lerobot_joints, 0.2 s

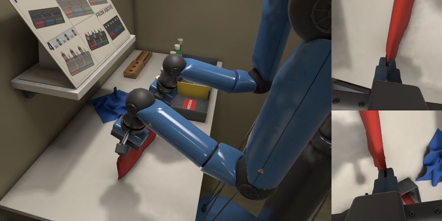R joints -22 -10 119 -10 -94 -60, 415 -122 126, 30 -6 -95, 94 -17 31, 3. L joints -18 -4 113 -2 -92 -82, 455 100 126, 30 -6 -95, -94 17 -31, 5. Torso joints 767. Base. Camera 215 583 704, 17 -77 -62, -97 -24 3
{"right_j1.pos": -21.7, "right_j2.pos": -9.5, "right_j3.pos": 119.1, "right_j4.pos": -9.6, "right_j5.pos": -94.3, "right_j6.pos": -60.0, "right_grip.pos": 3, "left_j1.pos": -18.5, "left_j2.pos": -3.9, "left_j3.pos": 113.4, "left_j4.pos": -2.4, "left_j5.pos": -91.7, "left_j6.pos": -82.2, "left_grip.pos": 6, "t1.pos": 767.1, "forward.pos": 0.0, "left.pos": 0.0, "turn_left.pos": 0.0}

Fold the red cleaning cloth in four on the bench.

{"right_j1.pos": -24.3, "right_j2.pos": -13.8, "right_j3.pos": 118.7, "right_j4.pos": -11.0, "right_j5.pos": -88.6, "right_j6.pos": -56.6, "right_grip.pos": 0, "left_j1.pos": -19.1, "left_j2.pos": -8.8, "left_j3.pos": 114.1, "left_j4.pos": -2.9, "left_j5.pos": -85.3, "left_j6.pos": -81.4, "left_grip.pos": 7, "t1.pos": 767.1, "forward.pos": 0.0, "left.pos": -0.2, "turn_left.pos": 0.0}
